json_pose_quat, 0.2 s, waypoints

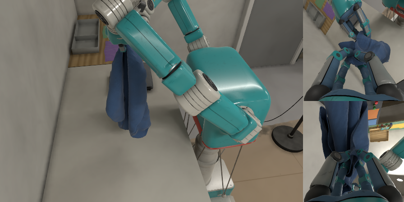R 395 35 496, 22 84 -49, -55 53 65, 0, tips 0 -9 124, 9 0 125, 0 5 127, -11 0 124. L 435 76 582, -9 -64 -76, -99 13 1, 3, tips 0 7 124, 9 0 124, 0 -9 125, -11 0 124. Base. Camera 444 737 946, -11 -72 -69, -99 15 0
{"right": {"position": [0.395, 0.035, 0.496], "rotation": [0.239, -0.201, 0.840, 0.443], "gripper": 0.000, "thumb": [0.000, -0.009, 0.124], "index": [0.009, 0.000, 0.125], "middle": [0.000, 0.005, 0.127], "ring": [-0.011, 0.000, 0.124]}, "left": {"position": [0.435, 0.076, 0.582], "rotation": [0.261, 0.620, -0.705, 0.223], "gripper": 0.003, "thumb": [0.000, 0.007, 0.124], "index": [0.009, 0.000, 0.124], "middle": [0.000, -0.009, 0.125], "ring": [-0.011, 0.000, 0.124]}, "base": [0.000, 0.000, 0.000]}

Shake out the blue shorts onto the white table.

{"right": {"position": [0.397, 0.023, 0.508], "rotation": [0.260, -0.215, 0.857, 0.389], "thumb": [0.000, 0.022, 0.100], "index": [-0.034, 0.000, 0.083], "middle": [0.000, -0.040, 0.081], "ring": [0.029, 0.000, 0.086]}, "left": {"position": [0.435, 0.077, 0.579], "rotation": [0.262, 0.619, -0.706, 0.223], "gripper": 0.000, "thumb": [0.000, -0.025, 0.098], "index": [-0.031, 0.000, 0.085], "middle": [0.000, 0.030, 0.086], "ring": [0.029, 0.000, 0.086]}}
